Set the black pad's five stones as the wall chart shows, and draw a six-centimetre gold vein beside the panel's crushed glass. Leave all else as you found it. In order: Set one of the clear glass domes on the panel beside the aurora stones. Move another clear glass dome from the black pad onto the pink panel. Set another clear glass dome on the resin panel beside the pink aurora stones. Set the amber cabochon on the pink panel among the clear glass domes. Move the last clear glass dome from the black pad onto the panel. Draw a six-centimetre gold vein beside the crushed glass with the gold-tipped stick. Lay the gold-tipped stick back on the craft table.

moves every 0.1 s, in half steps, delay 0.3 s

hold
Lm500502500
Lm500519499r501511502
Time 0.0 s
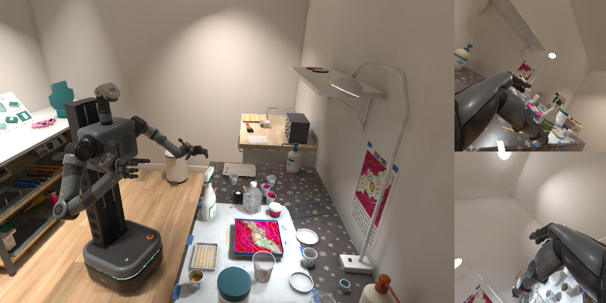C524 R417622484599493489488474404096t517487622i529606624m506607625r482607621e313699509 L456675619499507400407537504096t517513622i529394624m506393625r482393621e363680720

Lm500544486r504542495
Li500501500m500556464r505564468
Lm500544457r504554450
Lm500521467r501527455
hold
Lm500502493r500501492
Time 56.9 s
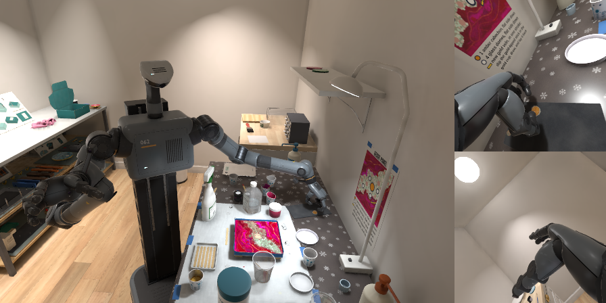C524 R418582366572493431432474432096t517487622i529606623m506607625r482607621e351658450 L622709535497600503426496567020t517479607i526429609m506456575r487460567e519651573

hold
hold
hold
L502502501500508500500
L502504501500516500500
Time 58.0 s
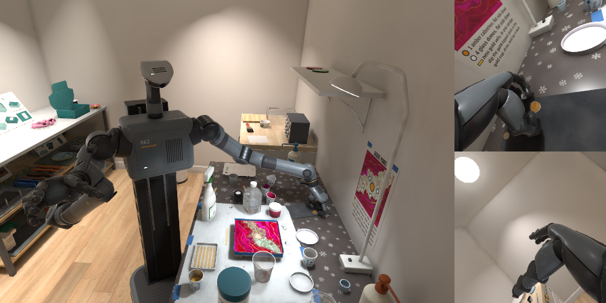C524 R418582366572493431432474432096t517487622i529606623m506607625r482607621e351658450 L623714536497600503435496576020t517479607i526429609m506456575r487460567e525649569

L500508500
L500510500
L500508500
L500506500
L500506500
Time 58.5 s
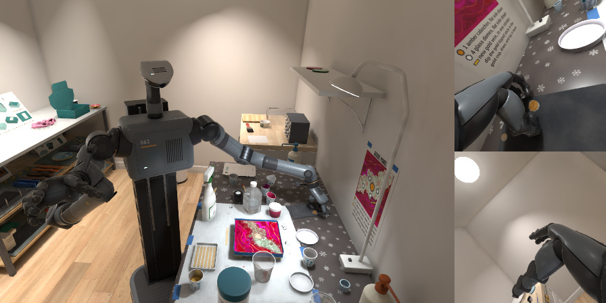C524 R418582366572493431432474432096t517487622i529606623m506607625r482607621e351658450 L624716536497600503436496577020t517479607i526429609m506456575r487460567e525649567

L498506501
L500500500i500499501
hold
Li500499501
hold
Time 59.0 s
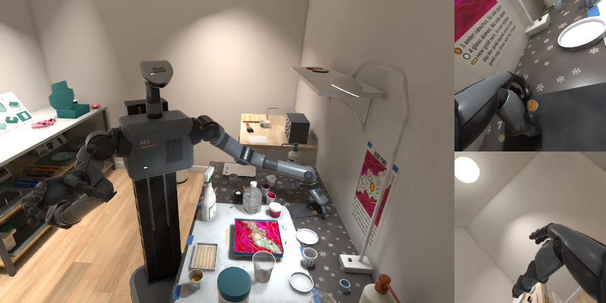C524 R418582366572493431432474432096t517487622i529606623m506607625r482607621e351658450 L624718536498600503436496577020t517479607i526429608m506456575r487460567e526649566

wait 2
L498502501i500498501
L496504501t501497500i500502500
Lt500495500i499505500
hold
Lt500497500i500505500
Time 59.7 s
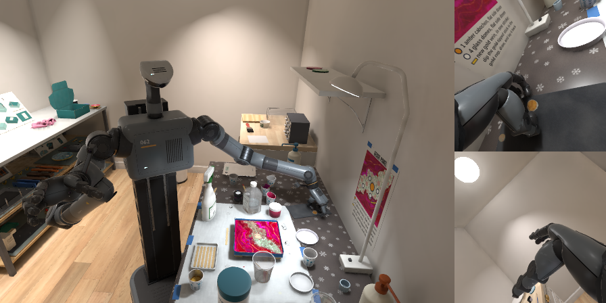C524 R418582366572493431432474432096t517487622i529606623m506607625r482607621e351658450 L624717536498600503436496577020t517478607i526428609m506456575r487460567e526649567

Li499505500
Lt500499500
Lt500498500i499504500
Lt500497500i499504501
Lt500498500i500502501
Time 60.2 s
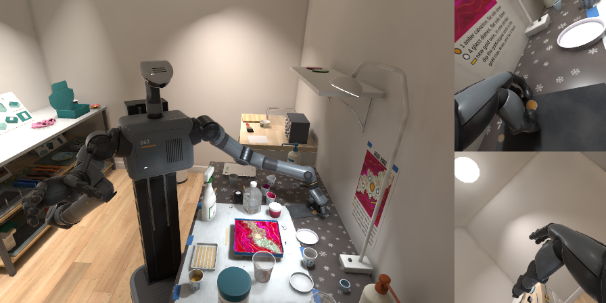C524 R418582366572493431432474432096t517487622i529606623m506607625r482607621e351658450 L623718536497600503436496577011t517473608i526435608m506456575r487460567e525650567

Lt501499499i500502499r500500499
Lt501496497i500504497m500500497r500500497
Lt501493497i499506496
Lm500500497r500500497
Li499508497m500500497r500500497
Lt501493497m500500497r500500497
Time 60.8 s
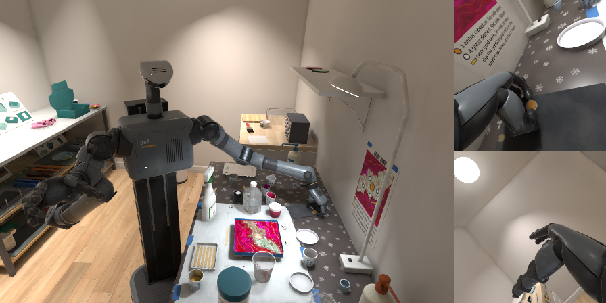C524 R418582366572493431432474432096t517487622i529606623m506607625r482607621e351658450 L623718536497600503436496577010t517473608i525437609m506456574r487460566e525650567

L500496500m500500497r500500497
L499490502
L500484500t501494498i499506497m500500497r500500497
L501480498t502497499i500504498m500500497
L501486498i500503499m500500497r500499498
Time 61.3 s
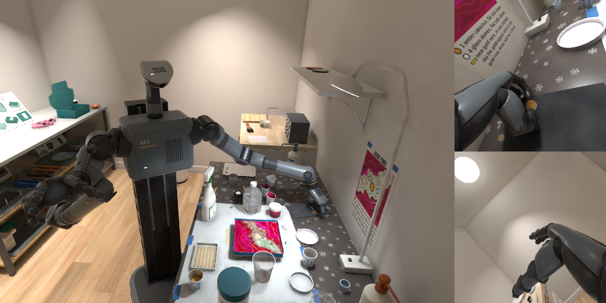C524 R418582366572493431432474432096t517487622i529606623m506607625r482607621e351658450 L623717536497600503436496577009t517472607i525437609m506456569r487460561e525650567

Lm500499498r500498499
Lt500497499i500503499r500498500
Lt500497499i500503499
Lt499499501i500501501m500501510r500501509
Lt500497501i500503501
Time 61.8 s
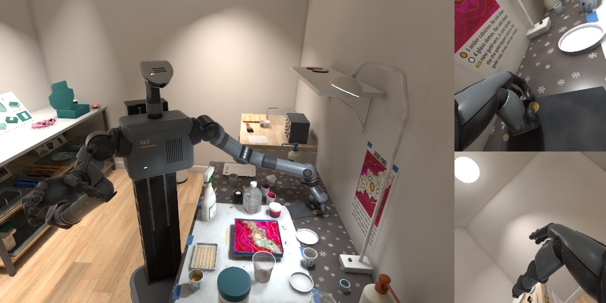C524 R418582366572493431432474432096t517487622i529606623m506607625r482607621e351658450 L623714536497600504436496577005t518470607i525440608m506456565r487459558e525649569

L498494499t500497502i500503502
L496488499t500496501i500504501
Lt500496500i500504500
L500496500t499496500i499505500
Lt500496500
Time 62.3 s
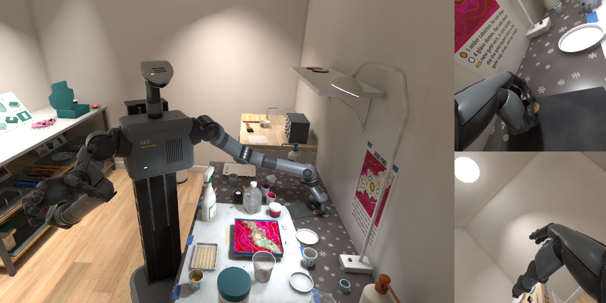C524 R418582366572493431432474432096t517487622i529606623m506607625r482607621e351658450 L623714536497600503436496577000t518466607i525444609m506456574r487459566e525649569

L500500500t500504500i501493500
Lt500511501i501486500
Lt500516501i502481500
Lt500513499i501486500
Lt500508499
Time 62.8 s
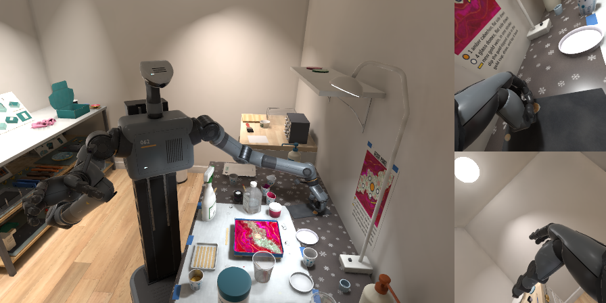C524 R418582366572493431432474432096t517487622i529606623m506607625r482607621e351658450 L623713536497600504436496577000t517462608i524448609m506456575r487459567e524649570

hold
Li500499500
Lt500501500
hold
hold
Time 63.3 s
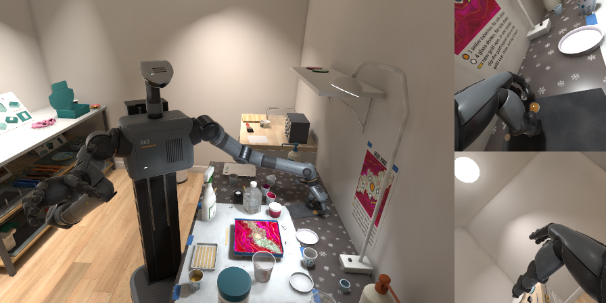C524 R418582366572493431432474432096t517487622i529606623m506607625r482607621e351658450 L623713536497600503436496577020t517479608i526429609m506456575r487459567e524649570

L500502500500496500500
L502504501500486500500
L504508501498482499500
L504508501498488499500
L504508501
L502510499
L502510501
L500508500
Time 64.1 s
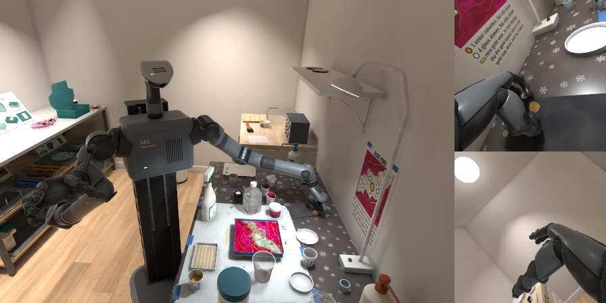C524 R418582366572493431432474432096t517487622i529606623m506607625r482607621e351658450 L623714536497600502429496570020t517479608i526429609m506456575r487459567e523651569

L500506500
L500508500
L500506500
L500506500
L500506500
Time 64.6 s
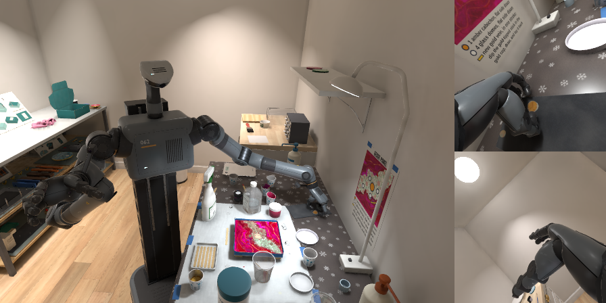C524 R418582366572493431432474432096t517487622i529606623m506607625r482607621e351658450 L624716536497600502429496570020t517479608i526429609m506456575r487459567e524651568

L498506499
L500500500
Li500499501
hold
hold
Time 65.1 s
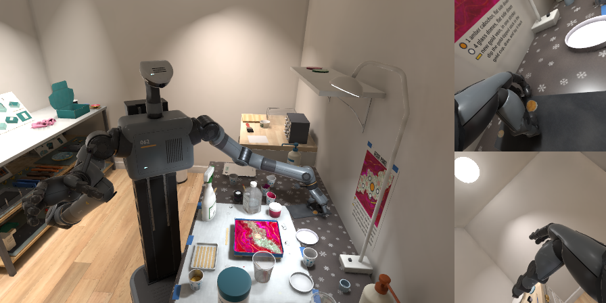C524 R418582366572493431432474432096t517487622i529606623m506607625r482607621e351658450 L624718536497600502429497570020t517479608i526429608m506456575r487459567e524651567

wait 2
L499502502502500501500
L499504502i500499501
hold
Li500499501
hold
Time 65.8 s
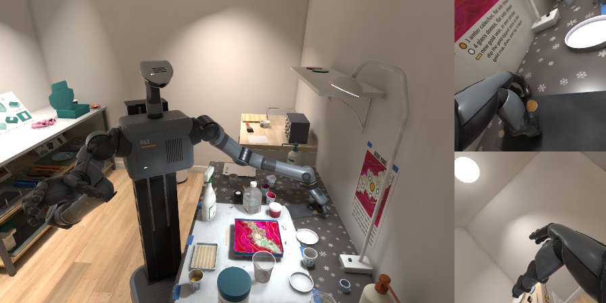C524 R418582366572493431432474432096t517487622i529606623m506607625r482607621e351658450 L624717536497600503429496570020t517479608i526428609m506456575r487459567e524651567

hold
Lt500495500i500505500
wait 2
Li500505500
Lt500499500i500505500
Lt500499500
Lt500497500i500504501
Lt500496500i500504501
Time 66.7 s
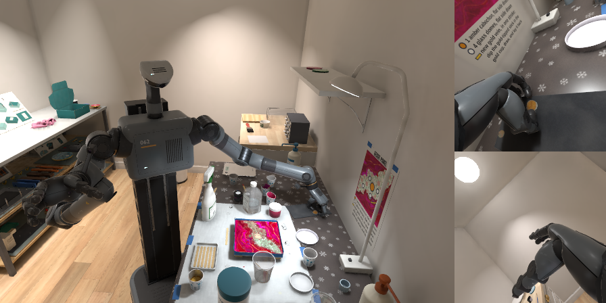C524 R418582366572493431432474432096t517487622i529606623m506607625r482607621e351658450 L624718536497600503429496570013t517474608i526433609m506456575r487459567e524651567

Lt500501500i500500501
Lt501498498i500502498m500500499r500500499
Lt501495497i500505496m500500497r500500497
Lt501493497i500507496
Lm500500497r500500497
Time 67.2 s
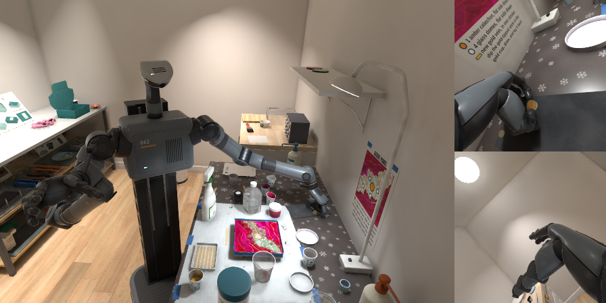C524 R418582366572493431432474432096t517487622i529606623m506607625r482607621e351658450 L624717536497600503429496570010t517473608i525438610m506456575r487459567e524651567

Lt501493498m500500497r500500497
Lm500500497
Lm500500497r500500497
hold
Lm500500497r500500497
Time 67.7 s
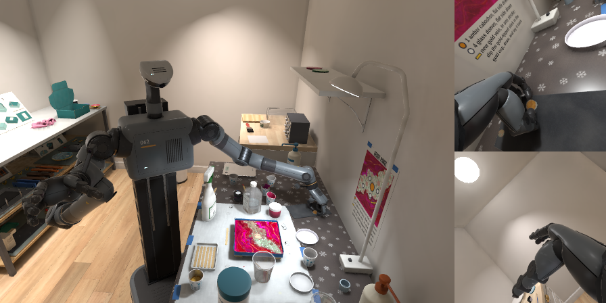C524 R418582366572493431432474432096t517487622i529606623m506607625r482607621e351658450 L624718536497600503429496570009t517472607i525437608m506456571r487459563e524651567

hold
L500500500
L500494500m500500497r500499498
L500486500t501494498i499507498
L501480498501500498500t501497499i500504499m500499498
L500484500t500498499m500499500r500499500
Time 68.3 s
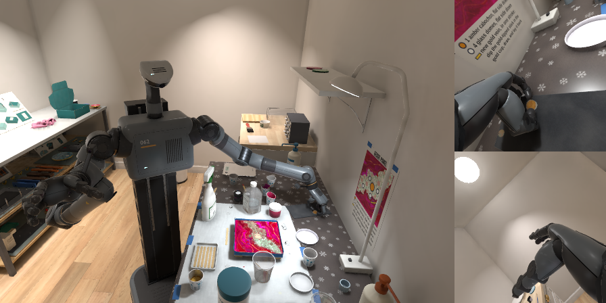C524 R418582366572493431432474432096t517487622i529606623m506607625r482607621e351658450 L624718536497600503429495570009t517472608i525437608m506456566r487459558e524651567

L500492500t500499500i500500501
L500498500t500498499i500502500
Lt500498501i500503502m500501511r500502510
Lt500496501i500503501
Li500503501
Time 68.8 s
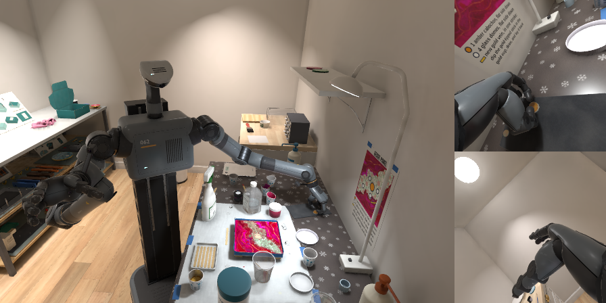C524 R418582366572493431432474432096t517487622i529606623m506607625r482607621e351658450 L624714536497600504429496570004t518468606i525442607m506455564r487458557e523650569

Lt499496500i499505500
Lt500499500i500502500
L500500500499500498500t500506500i501491500
L499500502493500496500t500512501i502483500
L499500502493500496500t500514501i502482500
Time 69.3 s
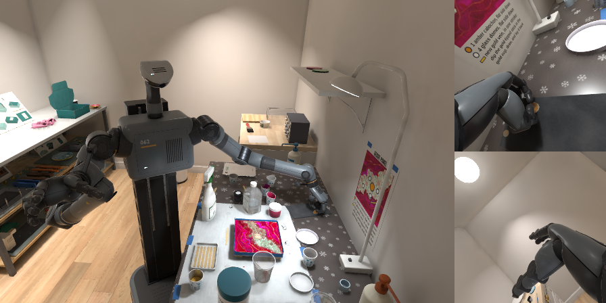C524 R418582366572493431432474432096t517487622i529606623m506607625r482607621e351658450 L624714536497600504429496570000t518464607i525446609m506456575r487460567e523650569

Lt499511501
hold
Lt500503499
Lt500501499
L500500500500490500500
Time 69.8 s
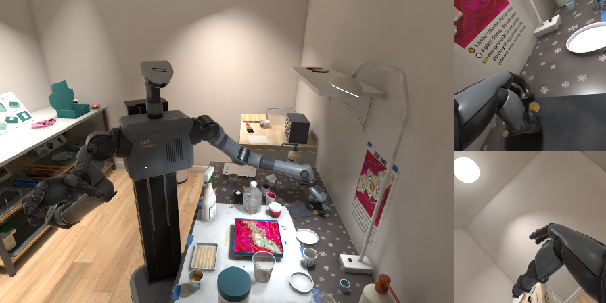C524 R418582366572493431432474432096t517487622i529606623m506607625r482607621e351658450 L624714536500600500429500570017t517477608i526430609m506456575r487460567e522651570

L501502502500476500500
L501506502500476500500
L500508500500488500500
L500508500
L500510500
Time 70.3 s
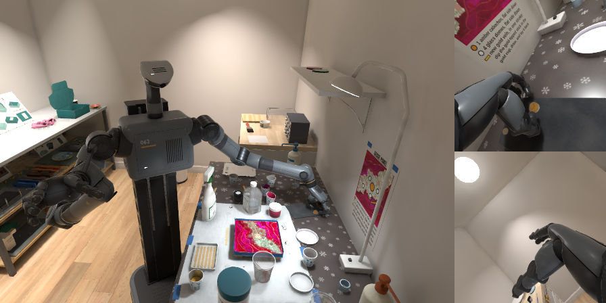C524 R418582366572493431432474432096t517487622i529606623m506607625r482607621e351658450 L624715537500600500423500564021t517479607i526428609m506456575r487460567e520652570

L500508500
L500506500
L500504500
L500506500
L500506500
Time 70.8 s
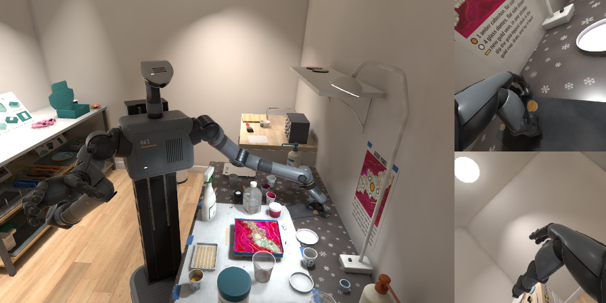C524 R418582366572493431432474432096t517487622i529606623m506607625r482607621e351658450 L624717537500600500420500559021t517479607i526428609m506456575r487460567e520654569

L498506499
L500500500
Li500500501
hold
hold
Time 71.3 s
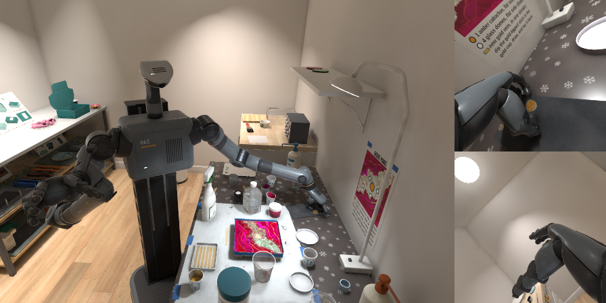C524 R418582366572493431432474432096t517487622i529606623m506607625r482607621e351658450 L624718537500600500420500559020t517479607i526428608m506456575r487460567e520654568

Li500499501
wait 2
L498502501499500498500
L498504501496500493500
L499504502
L499504502499500498500
hold
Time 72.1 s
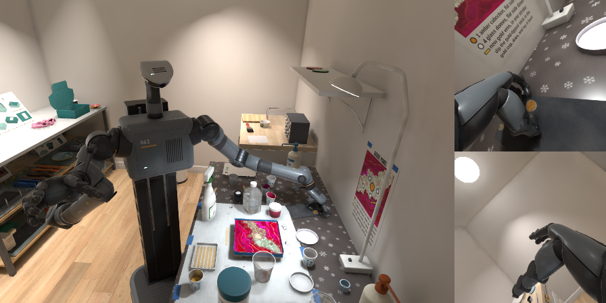C524 R418582366572493431432474432096t517487622i529606623m506607625r482607621e351658450 L624718537501600499420502559020t517479607i526428609m506456575r487460567e519654569

hold
Lt500497501i499503500
L500504500501500502500t500496501i499505500
hold
Li499505499
L502504501t500497500i499505500
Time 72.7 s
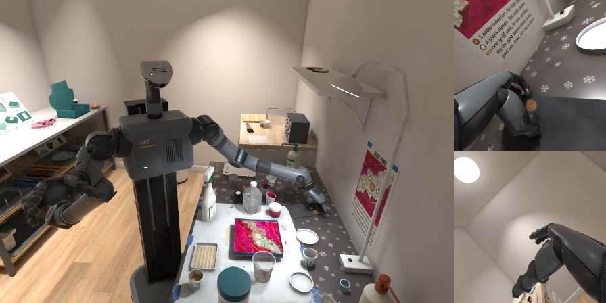C524 R418582366572493431432474432096t517487622i529606623m506607625r482607621e351658450 L624718537503600498419504559019t517478607i526429609m506456575r487460567e518655569

Li499505500
Lt500497500i499505500
Lt500497501i499505500
Lt500496501i499505500
Lt500499500i500502499r500500499
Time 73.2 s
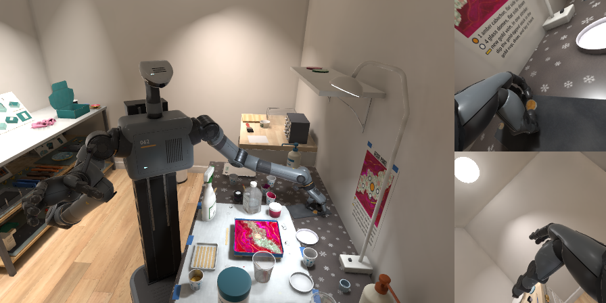C524 R418582366572493431432474432096t517487622i529606623m506607625r482607621e351658450 L624718537502600498419503559011t517475607i525437609m506456575r487460567e519654569

Lt501496498i500505497m500500497r500500497
Lt501493497i499507495
Lm500500497r500500497
Lm500500497r500500497
Lm500500497r500500497
Lm500500497r500500497
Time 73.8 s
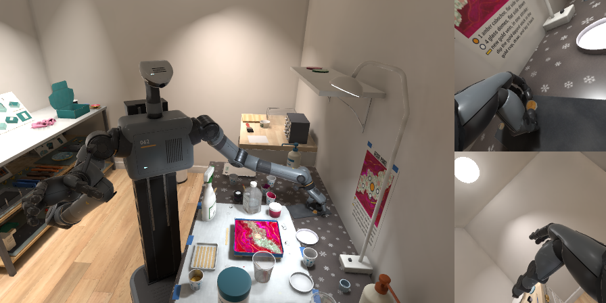C524 R418582366572493431432474432096t517487622i529606623m506607625r482607621e351658450 L624718537502600498419503559010t517473608i525438610m506456572r487460564e519654569

L500502500
L498498501m500500497r500500497
L499494502
L500488500
L501484498m500500497r500499498
L500484500
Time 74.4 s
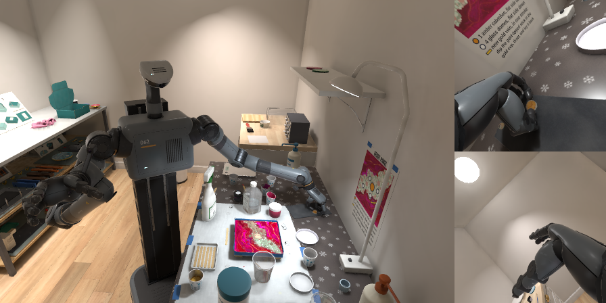C524 R418582366572493431432474432096t517487622i529606623m506607625r482607621e351658450 L624717537502600498419503559010t517473608i525438610m506456568r487460560e518654569

L500490500
L500496500m500499498r500499499
hold
hold
L498492499
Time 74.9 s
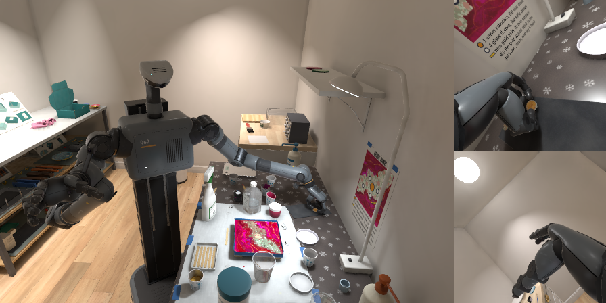C524 R418582366572493431432474432096t517487622i529606623m506607625r482607621e351658450 L624714537503600498419503559010t517473608i525438610m506456564r487459557e518654571

L495482496
L486478492501504498500
L475476486501510498500
L464478481501514496500
L457484477499518496500
L451488475501524496500
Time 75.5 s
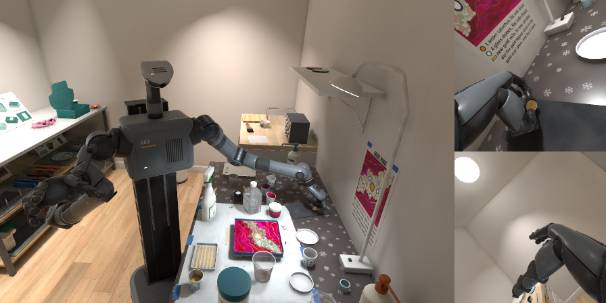C524 R418582366572493431432474432096t517487622i529606623m506607625r482607621e351658450 L622711536503600499420503560010t517473608i525438610m506455563r487458556e516654572

L447490469501528496500
L443494466501532496500
L441494466501534496500
L441494466502534499500
L444494464502536499500
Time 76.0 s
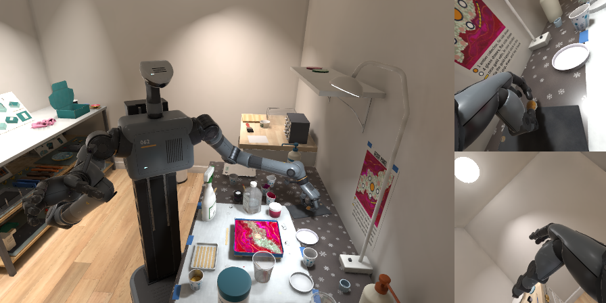C524 R418582366572493431432474432096t517487622i529606623m506607625r482607621e351658450 L610707530507600499434506575010t517473608i525438610m506455563r487458556e509654579

L446494465502536499500
L448496466502536499500
L450496464502536501500
L452496465504536501500
L452496467504534501500
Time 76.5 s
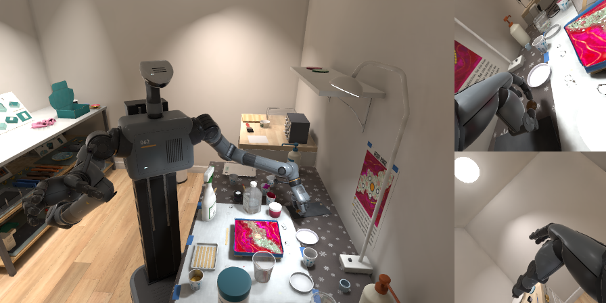C524 R418582366572493431432474432096t517487622i529606623m506607625r482607621e351658450 L595705520511599499462505592010t517473608i525438610m506455563r487458556e504652585

L450496464502534501500
L450496464501536502500
L450496464503536503500
L451494462503534503500
L449494462503534505500
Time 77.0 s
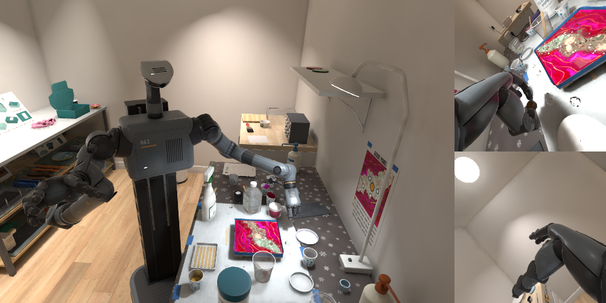C524 R418582366572493431432474432096t517487622i529606623m506607625r482607621e351658450 L581704510511599498495502600010t517473608i525438610m506455563r487458556e505649587

L447494461503536505500
L445494461503536505500
L444494458501534504500
L440492455500534506500
L437492454502534509500
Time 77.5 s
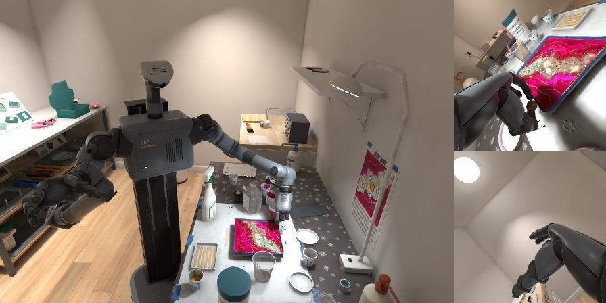C524 R418582366572493431432474432096t517487622i529606623m506607625r482607621e351658450 L567702500507600498529500596010t517473608i525438610m506455563r487458556e510648585

L435494453502532507500e519510470
L437500454500528506500
L442508458498522506500
L459518471499512504500
L475524484
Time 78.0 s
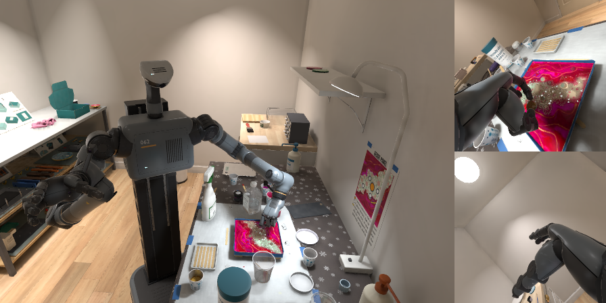C524 R418582366572493431432474432096t517487622i529606623m506607625r482607621e351658450 L550701488502600498558500581010t517473608i525438610m506455563r487458556e516648580

L490516493
hold
L500500500
hold
hold
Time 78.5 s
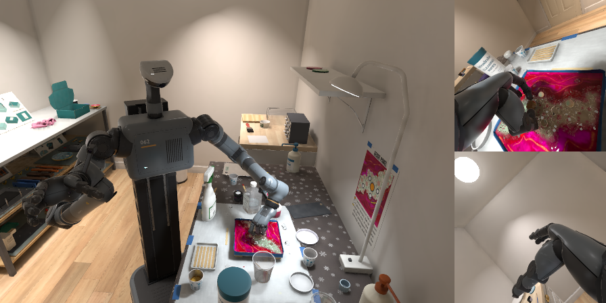C524 R418582366572493431432474432096t517487622i529606623m506607625r482607621e351658450 L540705481499600498566502575010t517473608i525438610m506455563r487458556e517651575

L500504500
L499510502
L498512501
L498510499
L500510500
L502510501
L500508500
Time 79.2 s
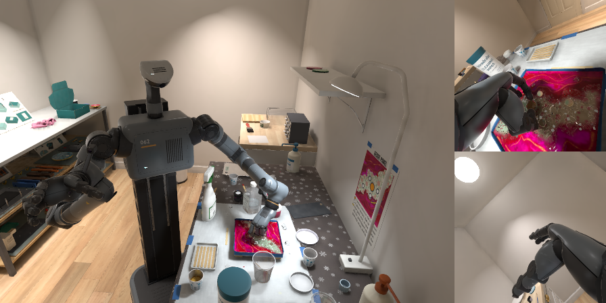C524 R418582366572493431432474432096t517487622i529606623m506607625r482607621e351658450 L540707481499600498566503575010t517473608i525438610m506455563r487458556e517652575

L500506500
L500506500
L500500500
hold
hold
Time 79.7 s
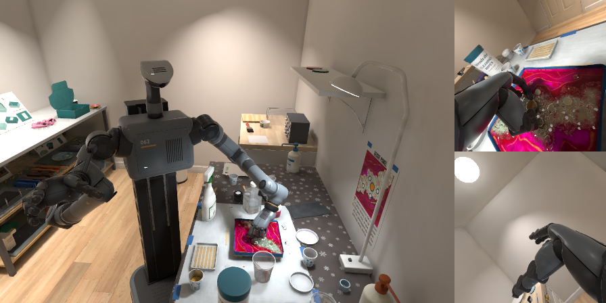C524 R418582366572493431432474432096t517487622i529606623m506607625r482607621e351658450 L540709481499600498566503575010t517473608i525438610m506455563r487458556e516652575

hold
hold
hold
Lt501496498i499506497
Lt500499499i500501499
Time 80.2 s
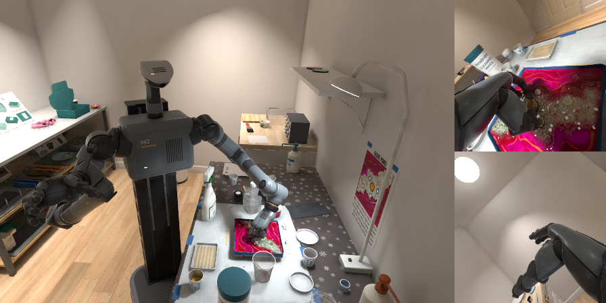C524 R418582366572493431432474432096t517487622i529606623m506607625r482607621e351658450 L540709481499600498566503575010t517473608i525438610m506455563r487458556e516652575

Lt500501500i500499500
Lt500502500i500498500
Lt500503500i500498500
Lt500505501i501495500m500500501r500500501
Lt500505500i500495500
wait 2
